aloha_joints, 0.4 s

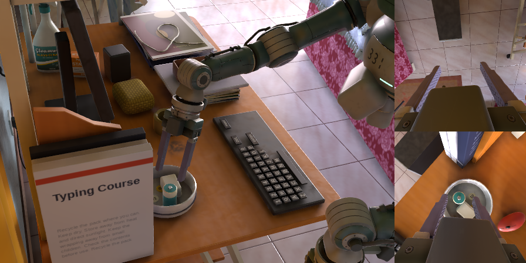R joints 57 12 -38 44 46 -72 -22, 513 -141 118, 29 22 -93, 60 -80 0, 50. L joints 59 46 -59 74 68 -91 22, 397 295 140, 0 0 -100, 0 -100 0, 80. Torso joints 585. Camera 775 641 870, -30 -73 -61, -94 34 5
[1.030, 0.802, -1.026, 1.291, 1.181, -1.594, 0.382, 1.00, 1.001, 0.217, -0.672, 0.772, 0.801, -1.261, -0.391, 0.63, 0.585]

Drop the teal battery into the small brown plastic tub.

[1.035, 0.806, -1.019, 1.303, 1.184, -1.610, 0.388, 1.00, 1.000, 0.221, -0.660, 0.793, 0.792, -1.282, -0.385, 0.63, 0.561]
